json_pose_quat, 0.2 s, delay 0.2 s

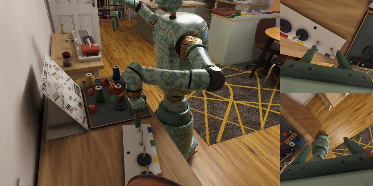R 360 -385 295, 0 0 -100, -34 -94 0, 110. L 433 478 135, 0 1 -100, 10 -99 -1, 67. Base. Camera 581 1083 666, -23 -81 -54, -96 26 1
{"right": {"position": [0.360, -0.385, 0.295], "rotation": [0.001, 0.985, -0.175, -0.001], "gripper": 0.110}, "left": {"position": [0.433, 0.478, 0.135], "rotation": [0.004, -0.999, -0.050, -0.001], "gripper": 0.067}, "base": [0.000, 0.000, 0.000]}

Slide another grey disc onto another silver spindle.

{"left": {"position": [0.441, 0.374, 0.128], "rotation": [-0.001, -0.979, -0.204, 0.002]}}
